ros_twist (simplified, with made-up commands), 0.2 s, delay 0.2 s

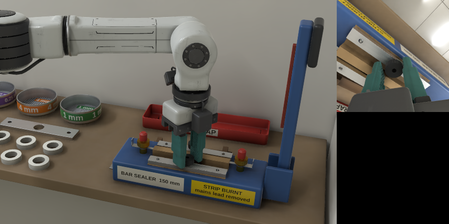R 727 -384 78, 0 0 -100, -65 76 0, 31. Camera -92 -416 618, 88 8 -48, 10 -99 3

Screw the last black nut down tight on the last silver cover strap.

twist: {linear: {x: 0.000, y: 0.001, z: 0.000}, angular: {x: 0.00, y: 0.00, z: 2.07}}
gripper: {position: 0.031}
